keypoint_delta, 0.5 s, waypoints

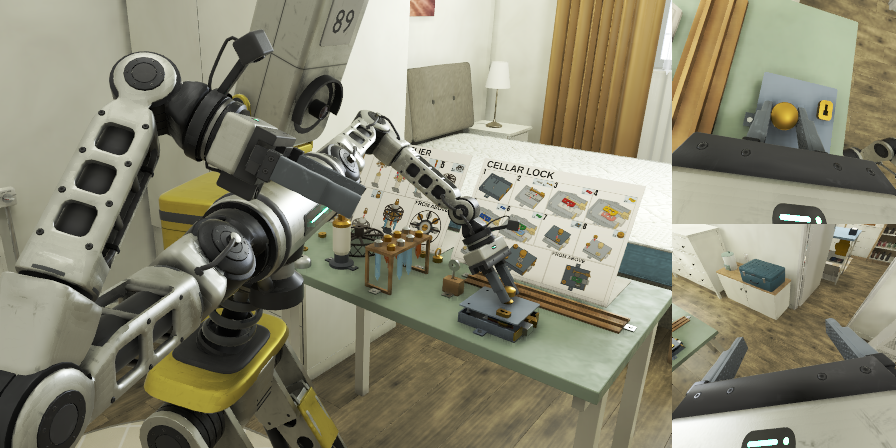R 11 161 514, 89 42 -17, -8 -22 -97, 110. L 384 587 1154, 45 80 -39, -66 0 -75, 33. Base. Camera 652, 0 34 94, 100 0 0

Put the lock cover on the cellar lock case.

R500500500 L500504499506500507493500492 B500500500
